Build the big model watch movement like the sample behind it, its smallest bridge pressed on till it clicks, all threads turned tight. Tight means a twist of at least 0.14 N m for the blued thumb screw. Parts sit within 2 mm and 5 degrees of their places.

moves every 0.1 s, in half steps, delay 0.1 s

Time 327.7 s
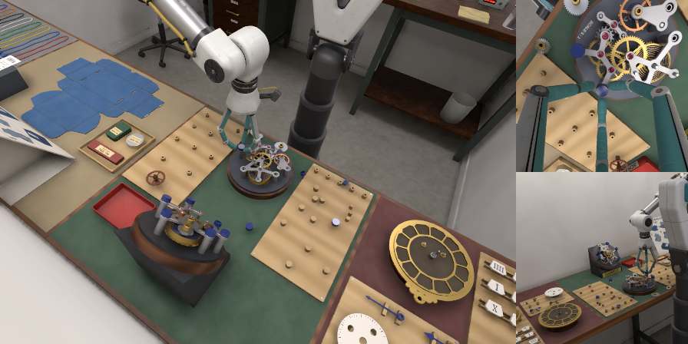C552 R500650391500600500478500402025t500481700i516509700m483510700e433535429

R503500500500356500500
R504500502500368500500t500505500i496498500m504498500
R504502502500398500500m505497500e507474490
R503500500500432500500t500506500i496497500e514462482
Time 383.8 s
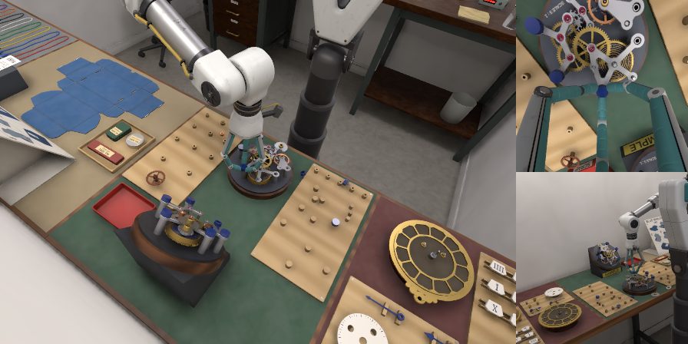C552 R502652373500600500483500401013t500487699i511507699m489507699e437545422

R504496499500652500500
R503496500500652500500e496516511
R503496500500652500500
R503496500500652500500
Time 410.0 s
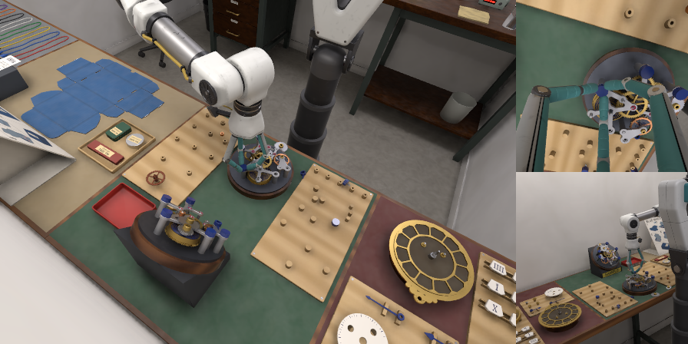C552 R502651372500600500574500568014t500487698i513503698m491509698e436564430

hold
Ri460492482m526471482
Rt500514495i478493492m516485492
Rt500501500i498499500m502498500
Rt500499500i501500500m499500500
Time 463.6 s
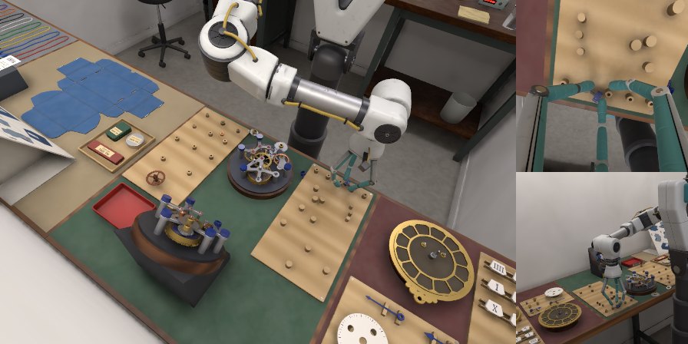C552 R576662370500600500434500575027t500480700i517510700m483510700e490578390

hold
hold
R504498499
hold
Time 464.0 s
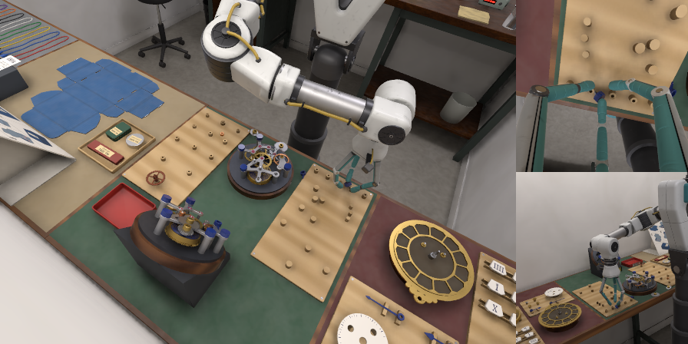C552 R577661369500600500434500575027t500480700i517510700m483510700e492578389

hold
R501490504494498495500
R500482510486496488500
R495482519475492481500
R492488526468490474500
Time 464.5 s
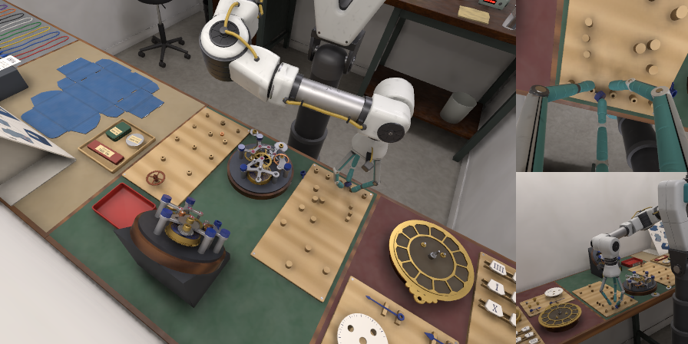C552 R578660369502600497434504575027t500480700i517510700m483510700e490577390

R492496532462488471500
R491500534460488470500
R492500536460488470500
R494502535458488472500t500499500i502501500m498501500
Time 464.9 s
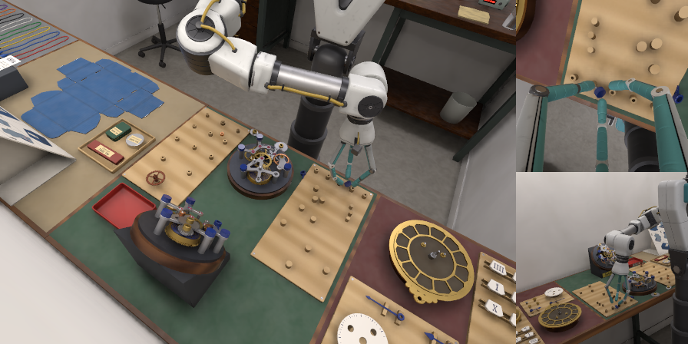C552 R577659372517596479432527568027t500480700i517510700m483510700e477578396

R494504535458488472500t500498500i503502500
R494504532458490472500
R497504525466492478500
R499502518476494485500
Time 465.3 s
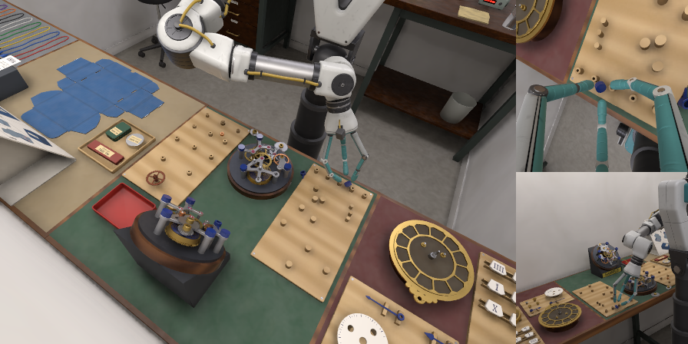C552 R577659375533586460434551555031t500478700i519511700m481511700e465583407

R501502512486496491500
R503502508490498493500
R502502506491498494500
R500502507491498494500
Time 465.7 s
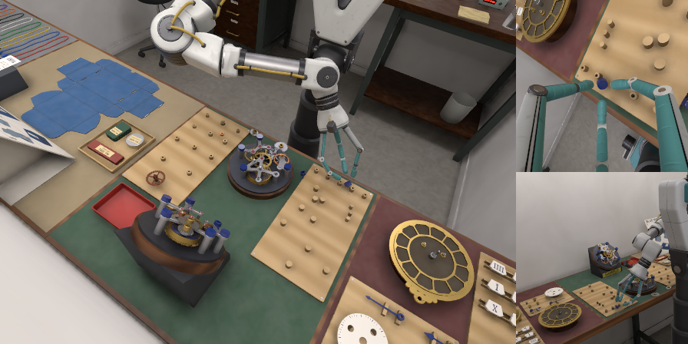C552 R577659377540578452436561547032t500478700i520511700m481511700e460587414

R513494507490496493500e487542555
R522490506490496490500e493596619
R515494506490498490500e503636684
R495504506488500494500e518646733
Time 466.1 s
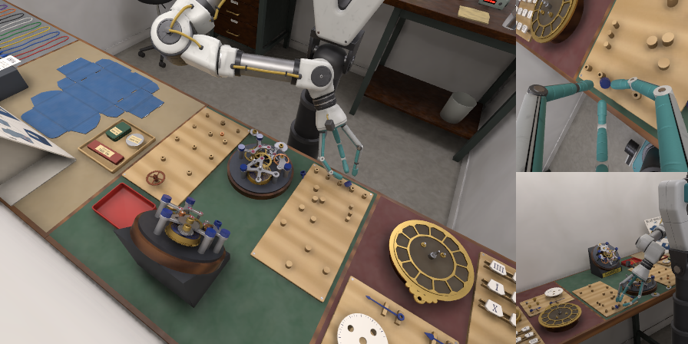C552 R578659378544574448438566542032t500478700i520511700m481511700e458593422

R482510509486500495500e539632752
R479514511485500497500e549602735
R484514512484498495500e544566693
R490512513481498495500e532534647
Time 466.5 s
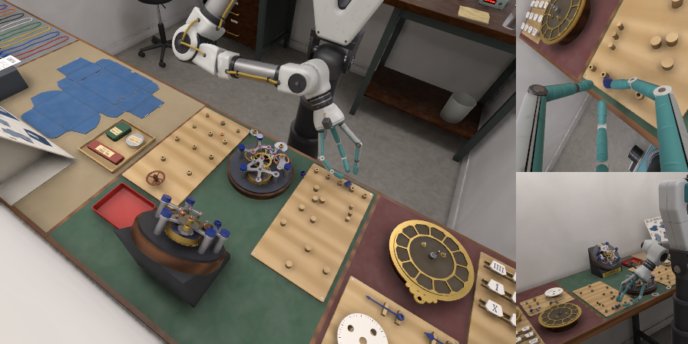C552 R578659379547569445440571538032t500478700i520511700m481511700e463614457

R496510511481498492500e520516611
R499506508485500494500e510506576
hold
hold
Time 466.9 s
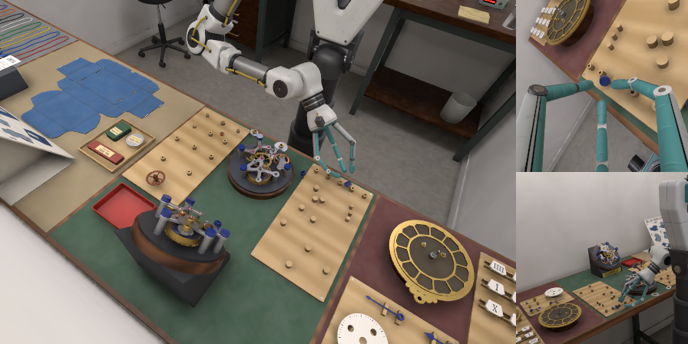C552 R576660380550562440443576531032t500478700i520511700m481511700e468619476

hold
hold
R506498491506500505500
R509496478510500510500
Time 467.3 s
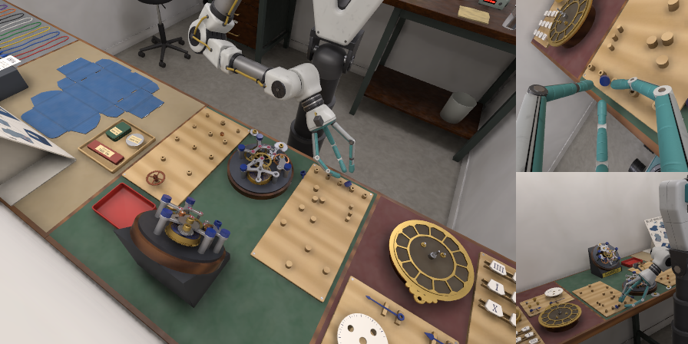C552 R576660380550561438443577530032t500478700i520511700m481511700e468619478

R513496467515500513500
R514496466517500515500
R515502471514500512500
R516510478
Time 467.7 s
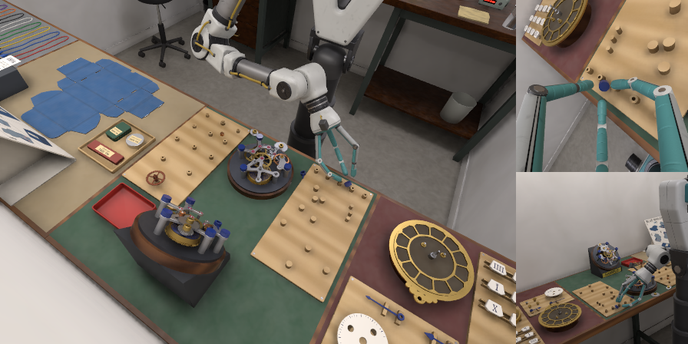C552 R577660377547567442439572534032t500478700i520511700m481511700e472622471

R515514483
R513514487
R508510491
R508506494
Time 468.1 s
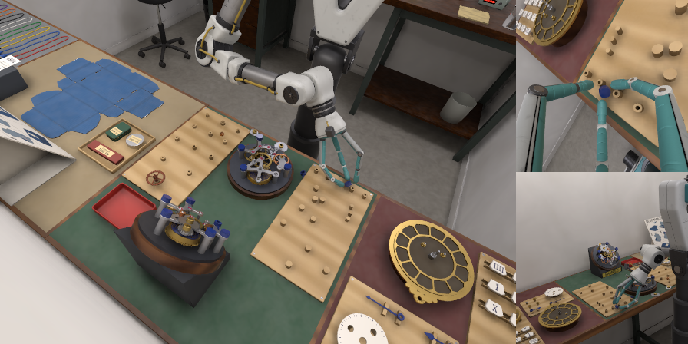C552 R579662374544571445437568537032t500478700i520511700m481511700e475623466

hold
R504502499
hold
Rt500504500i497498500m503498500
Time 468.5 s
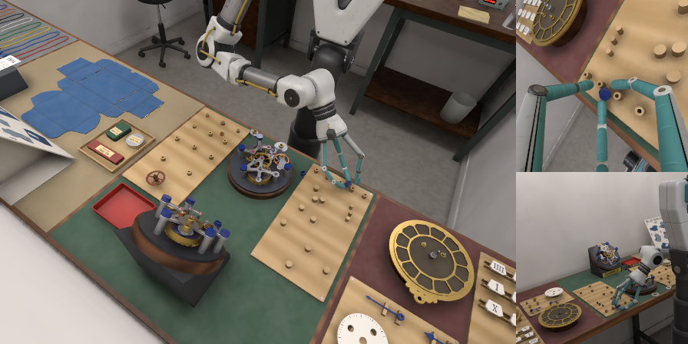C552 R580663373544571445437568537032t500478700i520511700m481511700e476624465

Rt500506500i495497500m505497500
Rt500506500m505497500
Rt500507500i495497500m505497500
Rt500506499i499499499m501499499
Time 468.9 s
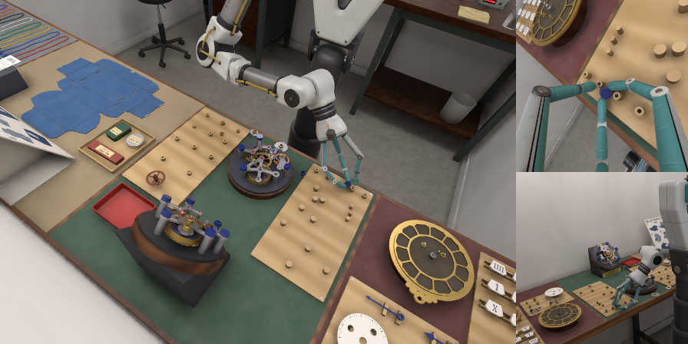C552 R580663373544571445437568537022t500484700i516509700m485509700e476624465

Rt500506499i499500499
Rt500506499m501500499
R503498500t500504500
Rt500504500m501500500
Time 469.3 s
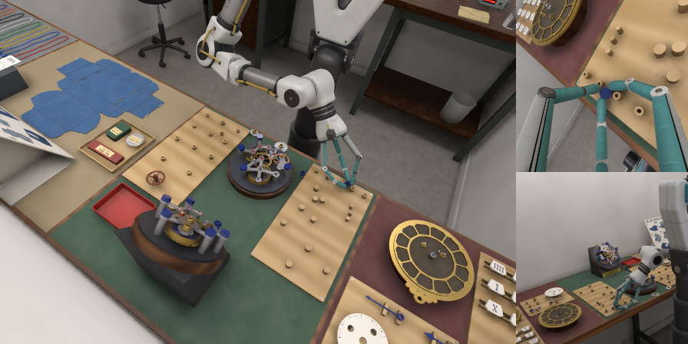C552 R580663373544571445437568537017t500491699i516509699m485508700e476624465

Rt500502499i495497498m505498498
Rt500505497i490494496m510494496
Rt500509496i485491495m515491494
Ri486493495m514492495
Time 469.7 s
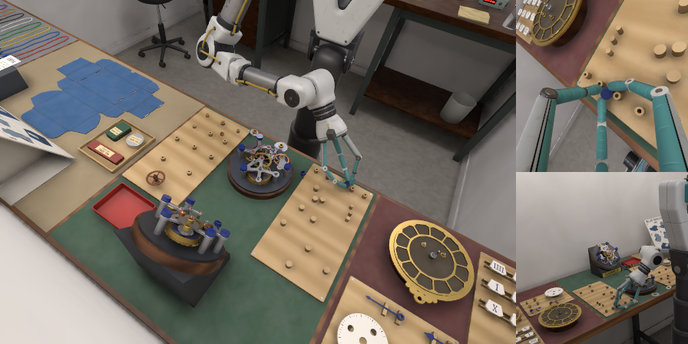C552 R580663373544571445437568537014t500493699i515508699m486508699e476624465

Rm514494496
hold
hold
R503498500m514495495
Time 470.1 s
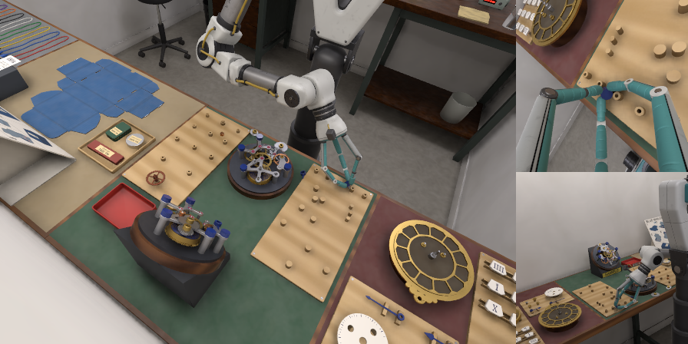C552 R580663373544571445437568537012t500495698i514507699m486506699e476624465

R503496500
R503492500
R501488502
R495480504501498504500
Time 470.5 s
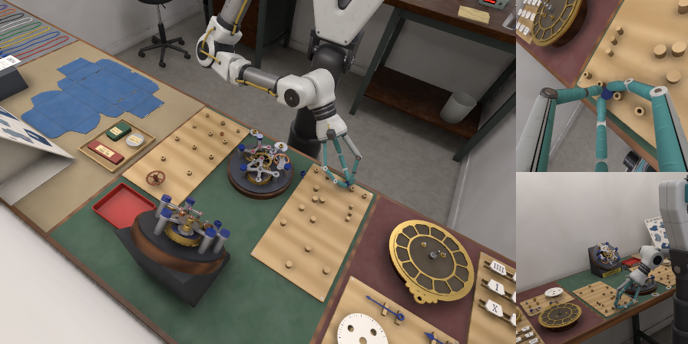C552 R580663373544571445437568537011t500495698i514507699m487507699e476624465

R485470504502496509500
R468456502506492521500
R450446498510486533500
R433438491514480542500t500507498i486495496m515495495
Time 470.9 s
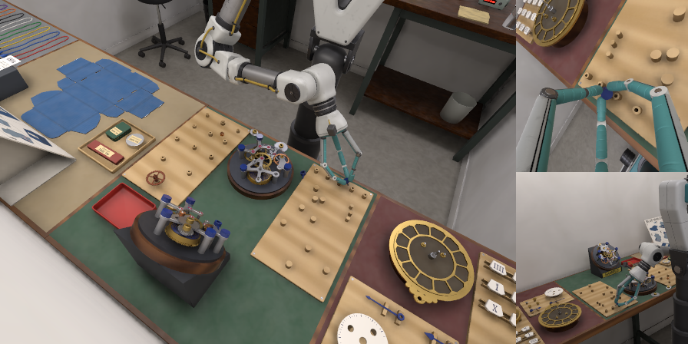C552 R577659373542573447434565537011t500495698i514507699m487507699e475623463

R420436488518476549500
R412440487522472551500
R405448487523470553500
R402460487525468552500i485494495e464422387
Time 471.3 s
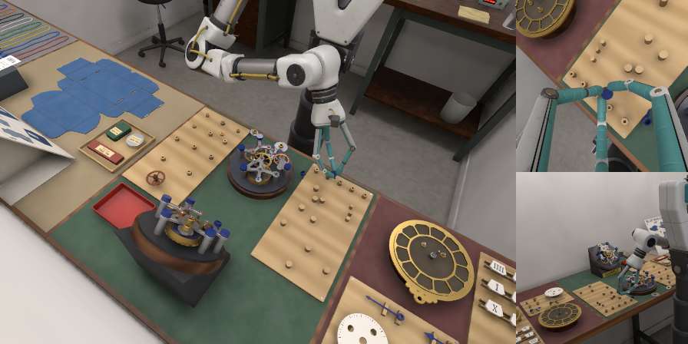C552 R565651372529586457417545532012t500495698i514508699m487507699e470617446

R399470487526468551500e451402387
R396478486529466548500e443382390
R395486485531468547500e443368395
R398492485531468544500e450374412
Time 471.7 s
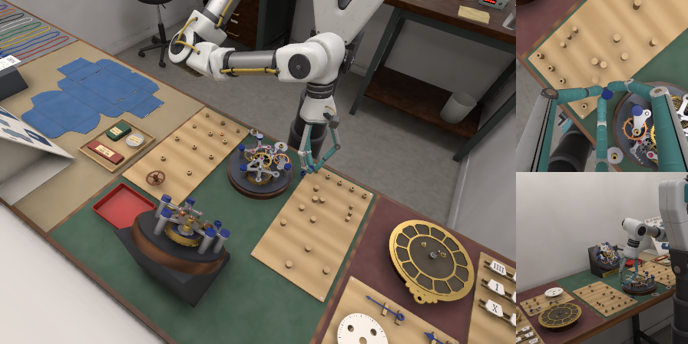C552 R547647371511596473404516521012t500495698i514508699m487507699e463603428

R408498485530470540500e464386427
R429508489526476533500e478408441
R450514491521482524500e491438459
R472512496514488515500
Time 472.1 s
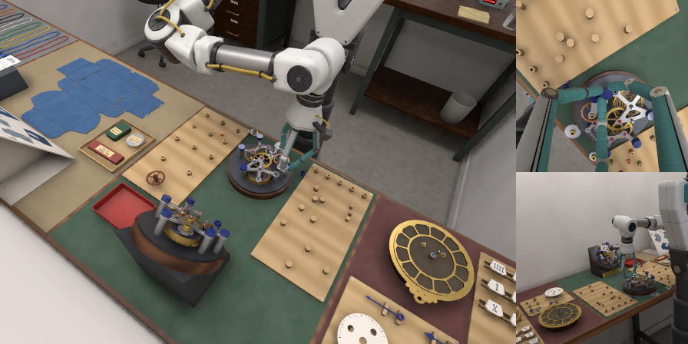C552 R531647370492599489400493505012t500495698i514508699m487507699e457585416

hold
hold
R501500502
R503500500500500503500
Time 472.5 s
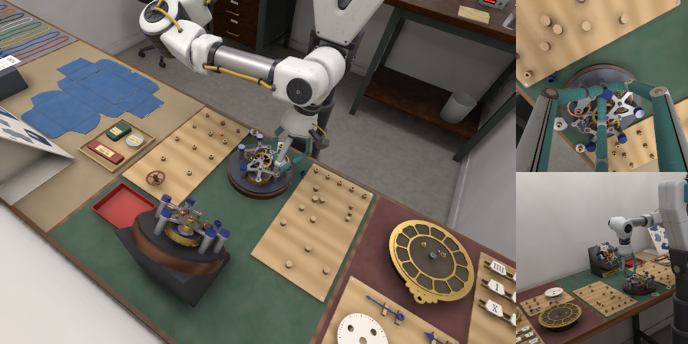C552 R527648370486599494401486499012t500495698i514508699m487507699e457580412

hold
Rt500505498i484494495m516496495
hold
R504500502500500503500e499492496
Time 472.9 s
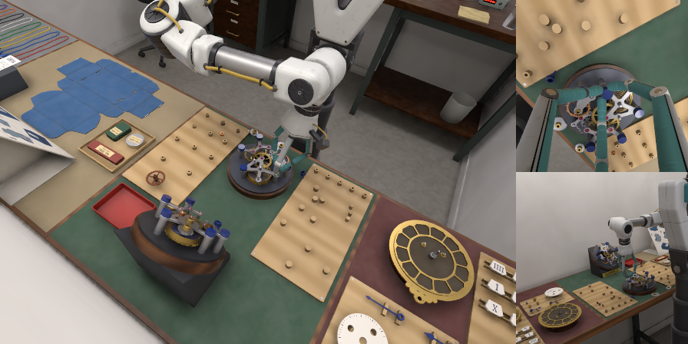C552 R527648370485599494401485499012t500495698i514508699m487507699e457580412

R506502501501500504500e502484486
R506504501e501478484
R504504499e497478487
R503506500
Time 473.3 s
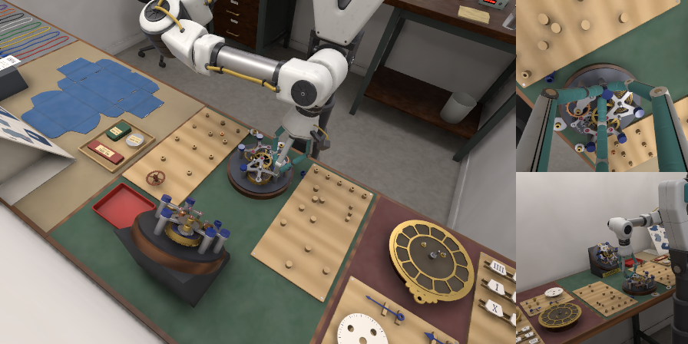C552 R527649370484599495401484499012t500495698i514508699m487508699e458579410

R503506500
R503506500i484495494m515495494
R503506500
R503506500
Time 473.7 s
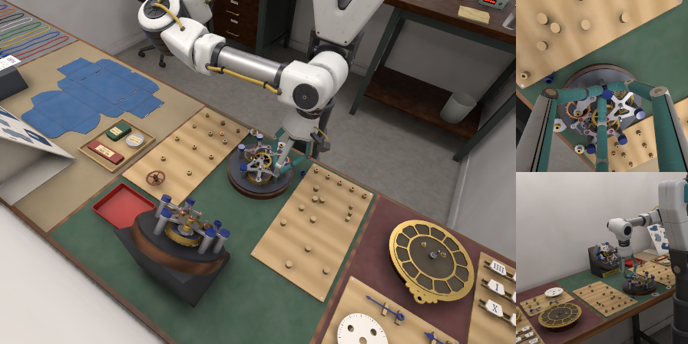C552 R527650370483598495401483499012t500495698i514508699m487508699e458577409

R503506500
hold
hold
Rt500504499i488497497m511497497
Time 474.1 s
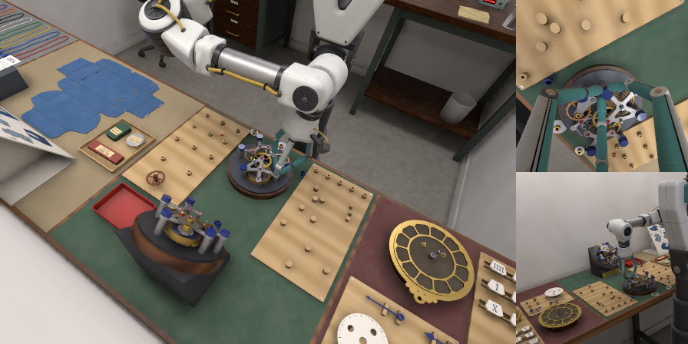C552 R527651370484598495401483499012t500495698i514508699m486508699e458578409

Rt500501500i496499499m504499499
Rt500499500i501500500m499500500
Rt500499500i501501500m499501500
Rt500498500i501501500m499501500
R501500502t500498500i502501500m498501500
Rt500493500i504503500m496503500
Rt500490500m496503500
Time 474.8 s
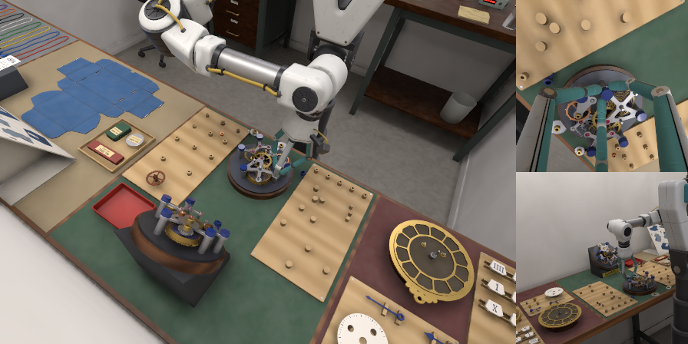C552 R527651370484598495401483499017t500492699i516509699m484508699e458578410

Rt500491500i502501500m498502500
Rt500495500i499499500m501500500
Rt500498501i498498500m503499500
Rt500499501i497499500
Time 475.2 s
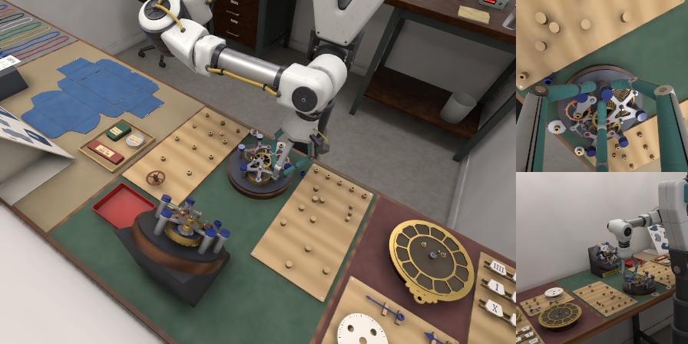C552 R527651370484598495401483499029t500482699i519511699m481511699e458578410

hold
hold
hold
R497496500503500490500
R490494497507500482500
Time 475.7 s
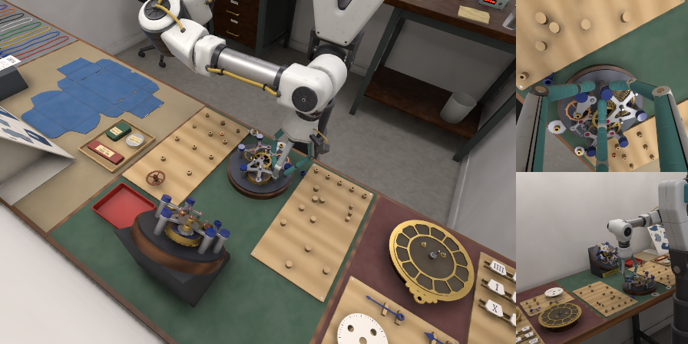C552 R527651370484599495401484499026t500481700i517510699m483510699e458578410

R482494496508500474500
R480494497509494473500
R486496498507458480500
R494496499506418488500
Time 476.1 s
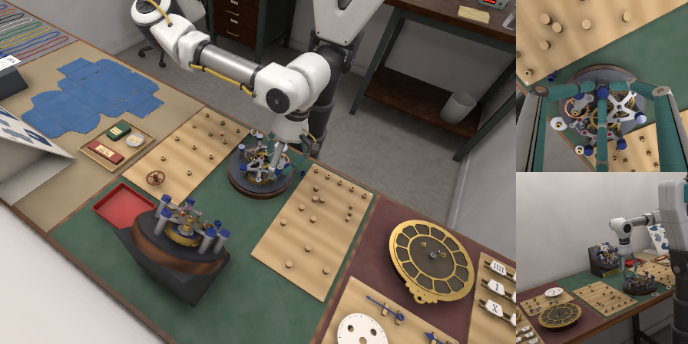C552 R525651370496600499400496497026t500481700i517510699m483510699e452578415

R500496500502386496500
R503496500502372499500
R503496500500366500500
R503496500500364500500
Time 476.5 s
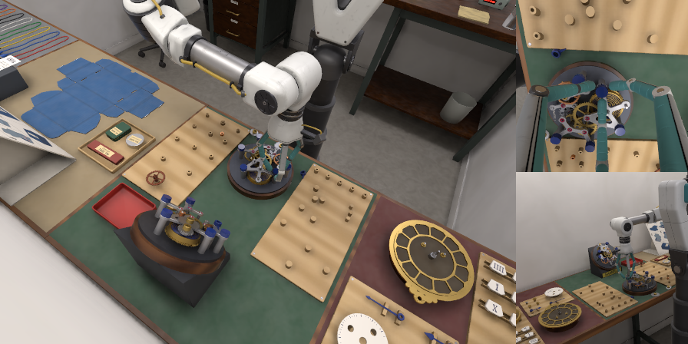C552 R525651370500600500418500443026t500481700i517510699m483510699e449574416

R503496500500362500500
R503496500500362500500
R503498500500362500500
R503500500500362500500
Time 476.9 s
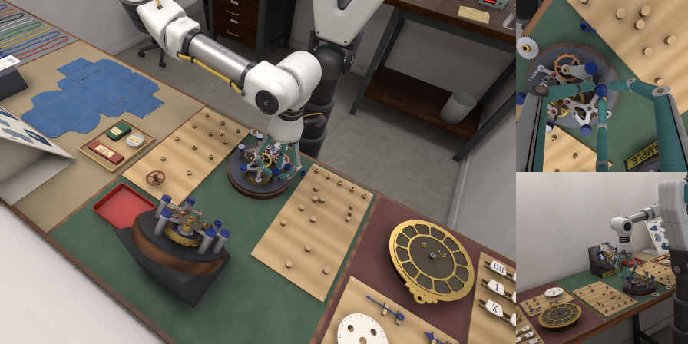C552 R525650369500600500478500402026t500481700i517510699m483510699e448567414

R503500500500362500500
R503502500500366500500t500503500i499499500m501499500
R501502502500394500500t500505500i497498500m503498500
R503500500500426500500t500505500
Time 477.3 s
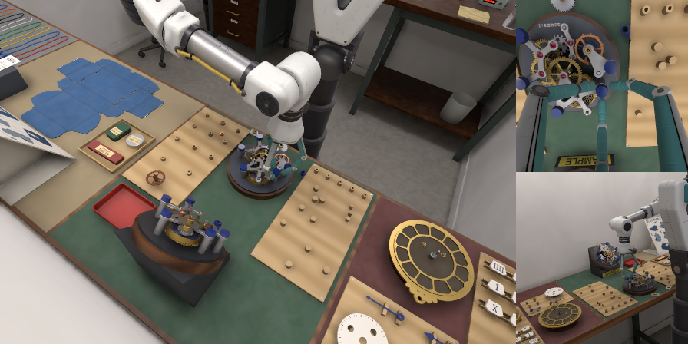C552 R525651369501600500549500413024t500483700i516510699m484510699e448562412

R501500502498458501500t500505500i497498501m503498501
Rt500499500i497498501m503498501
Ri496497500m504498500
Rt500503499i498499499m502499499
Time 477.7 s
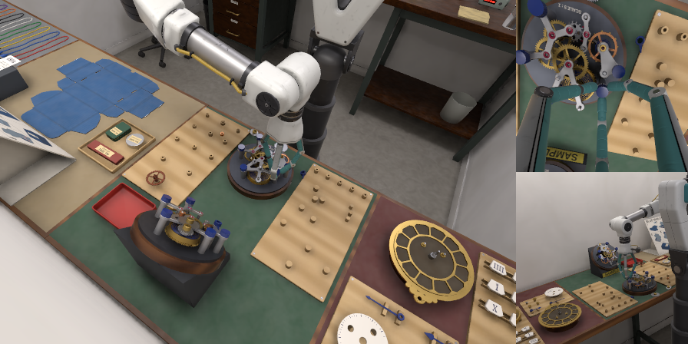C552 R524651369500600500569499427018t500484700i513508700m487507700e448560411

Rt500511497i489494496m510494496
Rt500518494i481489491m519489491
R503498500500508500500t500521492i474485488m525486488
R504498499500544500500
R504496499500586500500t500519493
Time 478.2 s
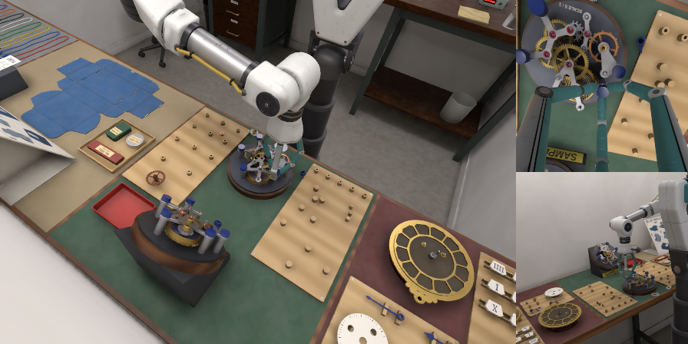C552 R524651370500600500569500427014t500487699i512508699m489507699e448560411

R506496501500620500500
R506496501500636500500
R504498499500642500500
R504498499500644500500e500540520
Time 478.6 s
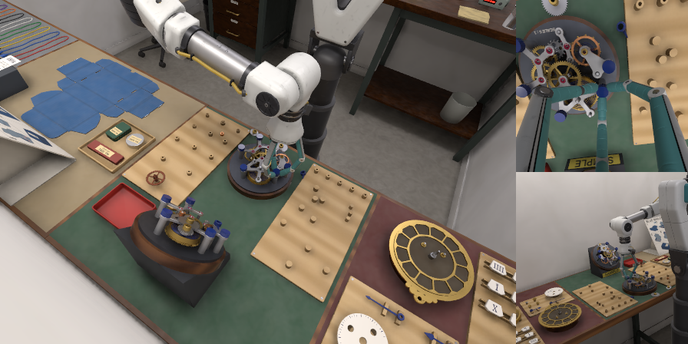C552 R524651370500600500523500403014t500487699i512507699m489507699e448564412

R504496499500646500500
R503496500500646500500
R503498500500646500500
R503498500500644500500
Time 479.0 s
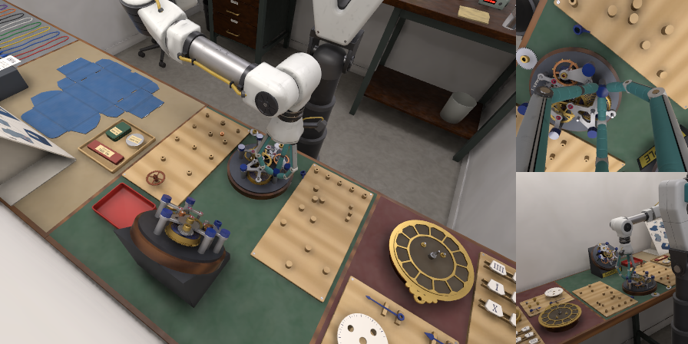C552 R525651370500600500448500415014t500487699i512507699m489507699e449570415

R503496500500644500500
R502498499500646500500t500516494i479488490m521489491
R502496499500646500500t500513496i482490493m517491494
R502498499500646500500
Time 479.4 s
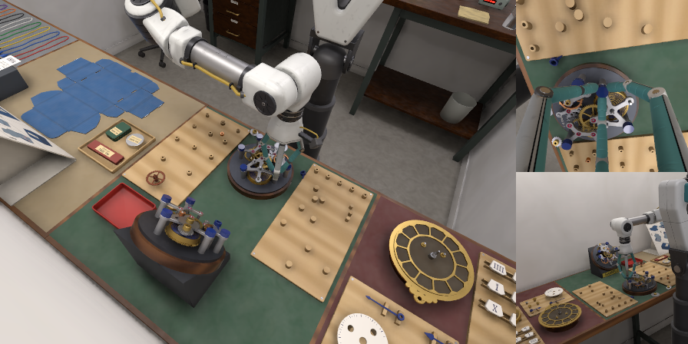C552 R525651370500600500403500476014t500487699i512508699m489507699e450576417

R502498499500646503500t500515495i481489492m519491492e511546521
R503498500501646502500t500514495i482490493m518491493
R503498500501646502500t500515495i481489492m519490492
R503498500500644500500t500514495i482490493m518491493
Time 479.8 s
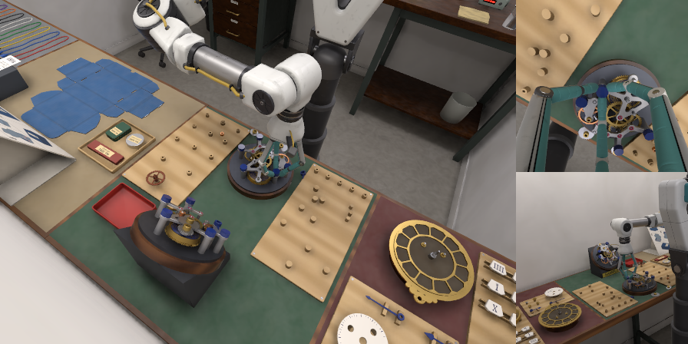C552 R525651370500600500414500551015t500487699i512508699m489507699e452583420

R501498502498644501500
R501498502498644501500e512534519
R501498502501646502500e510524513
R501498502500646500500i481489492m519490492e502510506
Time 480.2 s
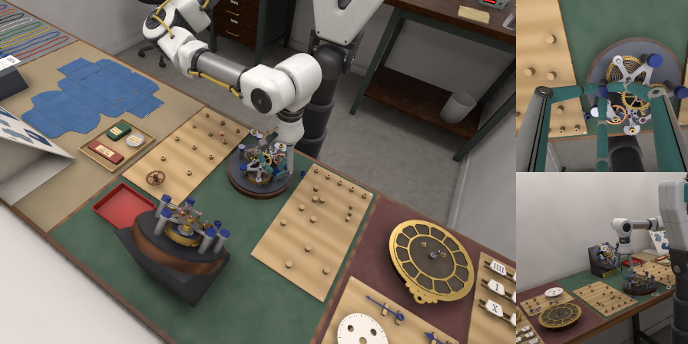C552 R525651369500600500475500597015t500487699i512508700m489507699e455589423

R501498502500646500500i482490493m518491493e502508506
R501498502500646500500i481489492m519490492e500502503
R501498502500646500500i482490493m518491493e501504504
R503498500500644500500t500515494i480488491m520489491e497496500
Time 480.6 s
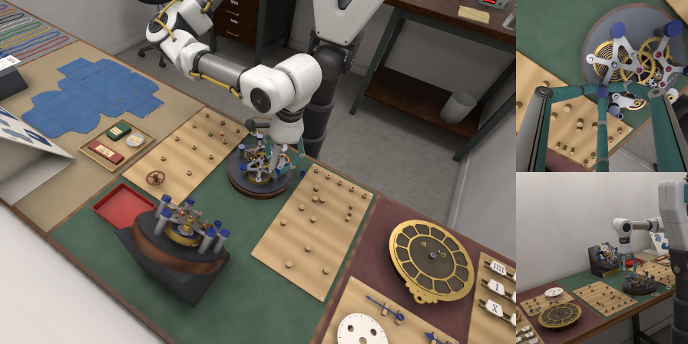C552 R525651369500600500551500586015t500487699i512508700m489507699e455591424

R504498502500644500500t500517494i477487490m522488490e500502503
R504498502500640500500t500514495i482489492m518490492e497496500
R504496502500612500500t500505499i494496498m506497498
R504496502500578500500t500499500i501500500m499500500e498498501
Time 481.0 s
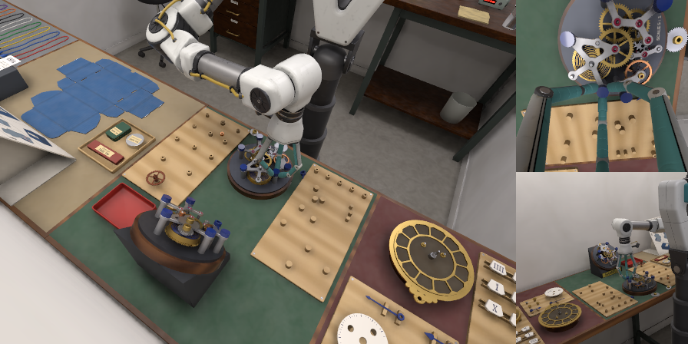C552 R524651369500600500596500526014t500487699i512508699m489507699e455591424

R504498502500542500500t500499500i501501500m498501500
Rt500498500i501502500m498501500
R503498500t500498500i502502500m498501500
Rt500497500i503502500m497501500
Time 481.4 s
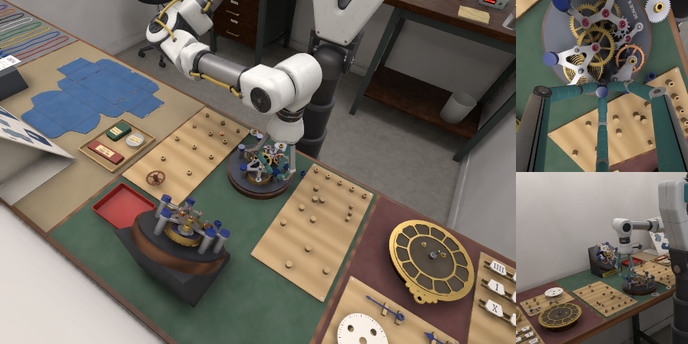C552 R525651370500600500600500493019t500485699i514509700m487509699e455591424

Rm498501500
Ri501500500m498501500
R503498500500494500500t500499500m499500500
R503498500500458500500
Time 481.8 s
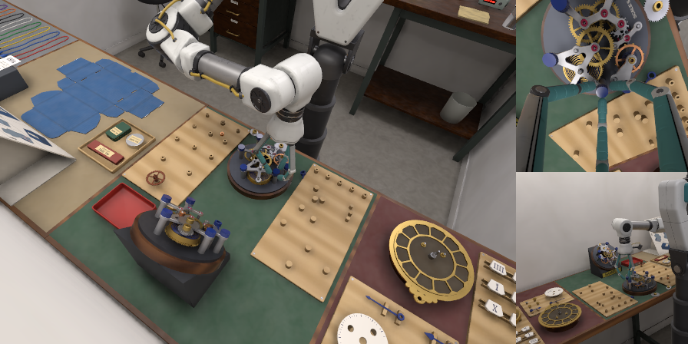C552 R525651369500600500600500492025t500482700i517511700m484510699e456591424

R503496500500414500500
R501496502500380500500
R501496502501364502500
R503496500500358500500
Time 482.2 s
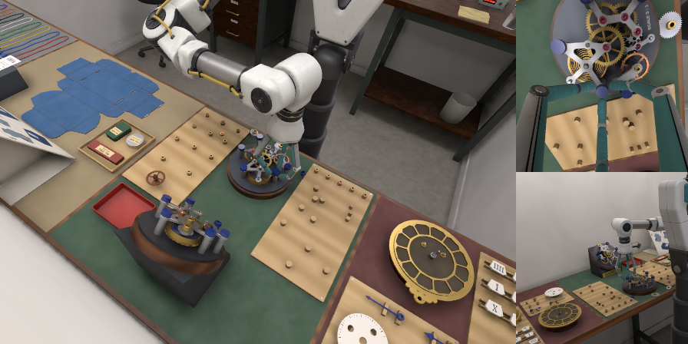C552 R525651369500600500597500526026t500481700i517510700m484510699e454588422

R503496500500356500500
R503496500500356500500
R503496500500356500500
R502496503500356500500
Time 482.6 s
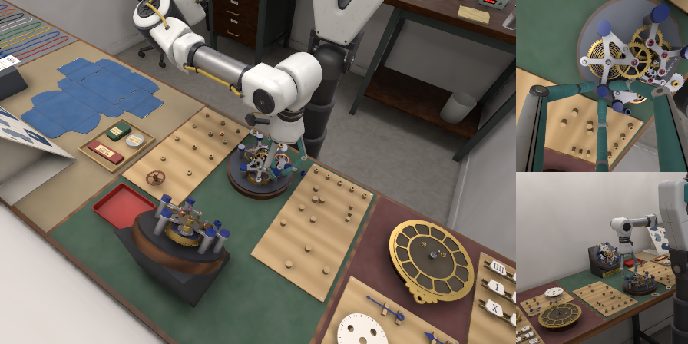C552 R525650369500600500551500586026t500481700i517510700m484510699e451581419

R501496502500356500500
R501498502500354500500
R503498500500354500500
R503498500500354500500
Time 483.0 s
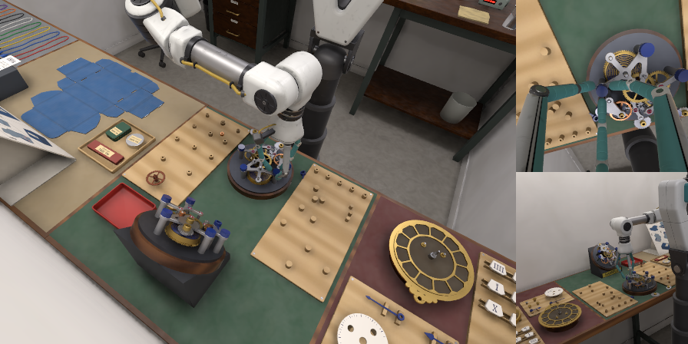C552 R524650369500600500476500597026t500481700i517510700m484510699e450574416

R503498500500356500500
R503498500500356500500
R504498502500356500500
R503498500500354500500
